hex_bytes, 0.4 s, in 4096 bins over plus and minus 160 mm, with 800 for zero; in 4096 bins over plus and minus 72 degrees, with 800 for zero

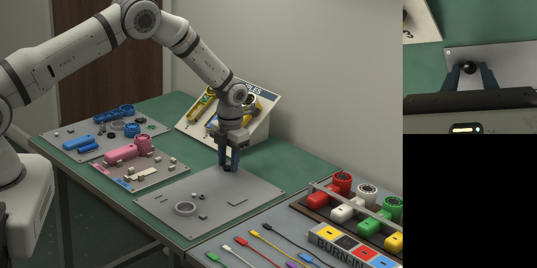R 98 924 1634, 0 100 0, 67 0 -74, 38. Base. Camera 942, 1 45 89, 100 -2 0

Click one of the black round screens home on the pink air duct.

802800806800800800D1E800800800
